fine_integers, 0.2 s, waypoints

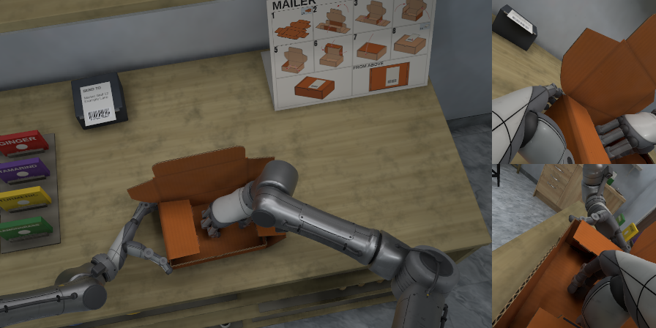R 566 -106 19, 1 1 -100, 2 100 1, 45, tips 14 20 134, 25 81 136, 7 81 135, -12 82 131. L 562 32 59, -10 -96 -26, -99 7 12, 104, tips 7 28 122, 26 -141 114, 5 -142 116, -15 -143 110. Base. Camera 162 -68 1298, 40 -8 -91, -20 -98 0
56576,-10647,1857,335,31308,161,4461,1362,2019,13367,2490,8096,13560,671,8102,13521,-1151,8198,13117,56228,3152,5941,13801,-13550,9230,10370,689,2783,12196,2602,-14101,11432,488,-14169,11583,-1493,-14338,11024,0,0,0

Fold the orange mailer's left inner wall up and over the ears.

56566,-10748,776,463,31312,55,4382,1365,2283,13352,2390,8539,13644,675,8099,13521,-1149,8200,13113,56366,3110,5862,13822,-13530,9253,10370,384,2682,12252,3002,-14501,11132,478,-14008,11832,-1740,-14505,10998,2,3,2
